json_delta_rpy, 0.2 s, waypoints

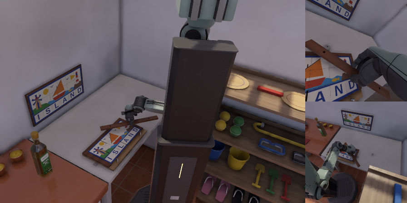R 259 273 91, 1 -1 -100, 94 34 0, 24, tips 19 35 149, 31 77 150, 8 77 150, -14 52 67. Base. Camera -954 224 1145, 81 -6 -59, -1 -100 8

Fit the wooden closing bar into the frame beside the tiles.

{"arm": {"position": {"x": -48.0, "y": -2.1, "z": -1.1}, "rotation": {"roll": 0.4, "pitch": 0.3, "yaw": 13.0}, "grip": 0.07, "thumb": {"thumb_x": 1.9, "thumb_y": 20.3, "thumb_z": -5.9}, "index": {"index_x": -1.4, "index_y": -10.4, "index_z": -2.9}, "middle": {"middle_x": -1.1, "middle_y": -9.7, "middle_z": -3.8}, "ring": {"ring_x": 0.0, "ring_y": 0.0, "ring_z": -0.1}}, "base": {"forward": 0.1, "left": 0.0, "turn_left": 0.0}}
